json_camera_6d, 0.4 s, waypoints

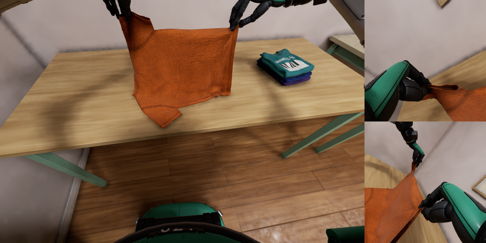R 179 -319 453, -49 39 78, -82 -51 -26, 0, tips 12 46 123, 22 50 126, 4 55 127, -12 47 122, -28 49 109. L -183 -352 449, -13 21 97, 28 95 -17, 0, tips 15 -41 125, 22 -52 126, 5 -50 125, -13 -47 121, -27 -49 109. Base. Camera 461, 1 -59 -81
{"right": {"position": [0.179, -0.319, 0.453], "rotation": [-0.295, 0.766, -0.571, -0.822, -0.509, -0.258], "gripper": 0.000, "thumb": [0.012, 0.046, 0.123], "index": [0.022, 0.050, 0.126], "middle": [0.004, 0.055, 0.127], "ring": [-0.012, 0.047, 0.122], "little": [-0.028, 0.049, 0.109]}, "left": {"position": [-0.183, -0.352, 0.449], "rotation": [0.951, -0.246, 0.187, 0.279, 0.945, -0.170], "gripper": 0.000, "thumb": [0.015, -0.041, 0.125], "index": [0.022, -0.052, 0.126], "middle": [0.005, -0.050, 0.125], "ring": [-0.013, -0.047, 0.121], "little": [-0.027, -0.049, 0.109]}, "base": [0.000, 0.000, 0.000]}

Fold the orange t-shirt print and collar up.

{"right": {"position": [0.177, -0.317, 0.452], "rotation": [-0.296, 0.766, -0.571, -0.821, -0.509, -0.257], "gripper": 0.000, "thumb": [0.022, 0.084, 0.097], "index": [0.018, 0.025, 0.112], "middle": [0.005, 0.038, 0.118], "ring": [-0.012, 0.047, 0.122], "little": [-0.027, 0.050, 0.109]}, "left": {"position": [-0.184, -0.350, 0.448], "rotation": [0.951, -0.246, 0.187, 0.278, 0.945, -0.170], "gripper": 0.001, "thumb": [0.022, -0.086, 0.097], "index": [0.018, -0.023, 0.111], "middle": [0.005, -0.037, 0.118], "ring": [-0.013, -0.047, 0.121], "little": [-0.027, -0.049, 0.109]}, "base": [0.001, -0.002, 0.000]}
